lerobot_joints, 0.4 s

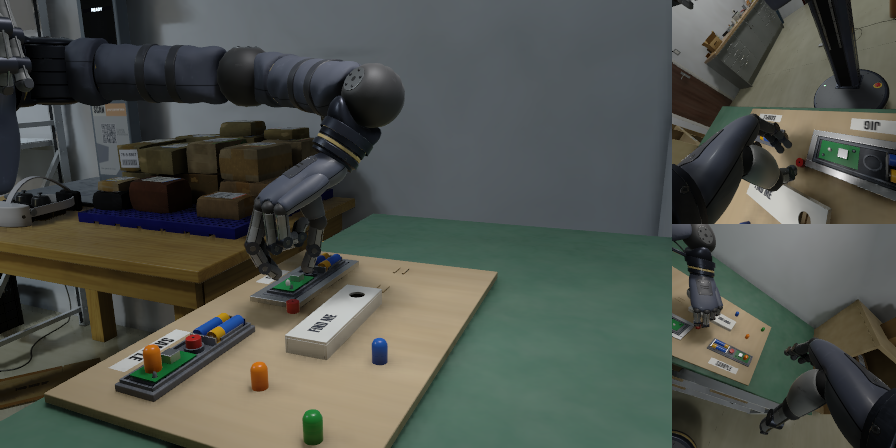R joints 113 32 -79 120 -99 99 -94, 446 -63 297, 0 0 -100, 100 0 0, 96, tips 15 -12 123, 21 106 124, 4 106 125, -13 107 122, -28 104 102. L joints 87 29 -93 53 126 -94 -104, 582 189 74, 0 0 -100, 61 79 0, 26, tips 15 -26 125, 24 -67 125, 6 -67 125, -10 -41 66, -21 -39 60. Torso joints 666. Camera 999 -323 286, -55 80 -24, 83 56 -3
{"right_j1.pos": 113.0, "right_j2.pos": 32.0, "right_j3.pos": -79.1, "right_j4.pos": 119.9, "right_j5.pos": -98.6, "right_j6.pos": 98.7, "right_j7.pos": -93.8, "right_grip.pos": 100, "right_thumb_x.pos": 14.9, "right_thumb_y.pos": -12.0, "right_thumb_z.pos": 123.1, "right_index_x.pos": 21.1, "right_index_y.pos": 105.6, "right_index_z.pos": 124.2, "right_middle_x.pos": 3.9, "right_middle_y.pos": 106.3, "right_middle_z.pos": 125.3, "right_ring_x.pos": -12.5, "right_ring_y.pos": 106.7, "right_ring_z.pos": 121.6, "right_little_x.pos": -28.2, "right_little_y.pos": 104.4, "right_little_z.pos": 102.2, "left_j1.pos": 86.7, "left_j2.pos": 29.4, "left_j3.pos": -92.8, "left_j4.pos": 53.3, "left_j5.pos": 126.1, "left_j6.pos": -93.8, "left_j7.pos": -104.2, "left_grip.pos": 27, "left_thumb_x.pos": 15.1, "left_thumb_y.pos": -26.5, "left_thumb_z.pos": 124.5, "left_index_x.pos": 23.8, "left_index_y.pos": -67.0, "left_index_z.pos": 125.4, "left_middle_x.pos": 6.3, "left_middle_y.pos": -66.9, "left_middle_z.pos": 125.3, "left_ring_x.pos": -9.8, "left_ring_y.pos": -40.6, "left_ring_z.pos": 66.0, "left_little_x.pos": -21.3, "left_little_y.pos": -38.9, "left_little_z.pos": 60.0, "t1.pos": 665.6}

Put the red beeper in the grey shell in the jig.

{"right_j1.pos": 113.0, "right_j2.pos": 32.0, "right_j3.pos": -79.1, "right_j4.pos": 120.0, "right_j5.pos": -98.6, "right_j6.pos": 98.8, "right_j7.pos": -93.8, "right_grip.pos": 100, "right_thumb_x.pos": 14.9, "right_thumb_y.pos": -12.0, "right_thumb_z.pos": 123.1, "right_index_x.pos": 21.1, "right_index_y.pos": 105.6, "right_index_z.pos": 124.3, "right_middle_x.pos": 3.9, "right_middle_y.pos": 106.3, "right_middle_z.pos": 125.3, "right_ring_x.pos": -12.6, "right_ring_y.pos": 106.7, "right_ring_z.pos": 121.6, "right_little_x.pos": -28.2, "right_little_y.pos": 104.3, "right_little_z.pos": 102.2, "left_j1.pos": 83.0, "left_j2.pos": 28.4, "left_j3.pos": -92.4, "left_j4.pos": 51.3, "left_j5.pos": 124.3, "left_j6.pos": -91.7, "left_j7.pos": -106.5, "left_grip.pos": 27, "left_thumb_x.pos": 15.2, "left_thumb_y.pos": -27.1, "left_thumb_z.pos": 124.6, "left_index_x.pos": 24.0, "left_index_y.pos": -66.5, "left_index_z.pos": 125.5, "left_middle_x.pos": 6.3, "left_middle_y.pos": -67.1, "left_middle_z.pos": 125.4, "left_ring_x.pos": -9.8, "left_ring_y.pos": -40.9, "left_ring_z.pos": 66.0, "left_little_x.pos": -21.0, "left_little_y.pos": -38.9, "left_little_z.pos": 60.3, "t1.pos": 665.6}
